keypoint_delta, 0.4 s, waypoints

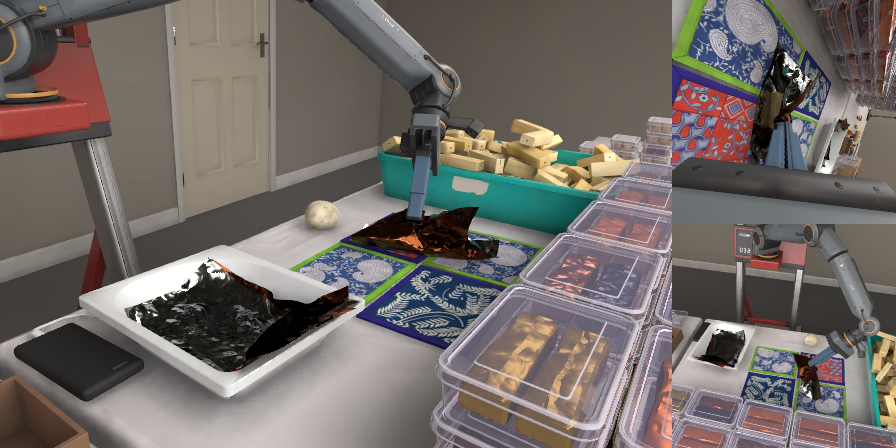R 146 286 849, -18 70 -69, -21 -71 -67, 2. Camera 352, 1 34 94, 100 -4 0

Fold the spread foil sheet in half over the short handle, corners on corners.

R501504505500499497499491492
